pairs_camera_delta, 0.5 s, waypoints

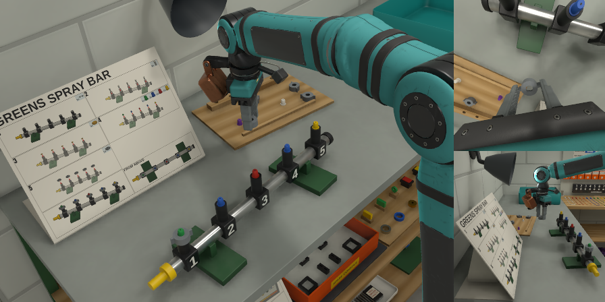R 57 -76 1170, 11 78 61, -29 62 -73, 43. Base. Camera 782, -10 -79 -61

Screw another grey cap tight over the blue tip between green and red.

position x=-60 y=+110 z=-185 rotation rx=-4.0 ry=-28.3 rz=-21.9 grip=-5 | base forward=+0 left=+0 turn_left=+0.0
